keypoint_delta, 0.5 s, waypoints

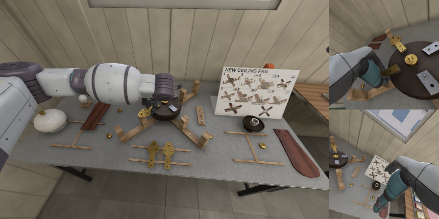R 391 102 218, 0 100 0, 16 0 99, 119, tips 21 -14 152, 30 130 154, 6 130 155. L -81 488 440, -6 100 -2, 68 2 -74, 8, tips 21 -39 153, 23 -79 154, 9 -55 79. Base. Camera 613, 0 75 67, 100 0 0

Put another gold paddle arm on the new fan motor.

R500500500505500533495500467i492500499m502425444 L500501500494500505505500494t503475491i504525491
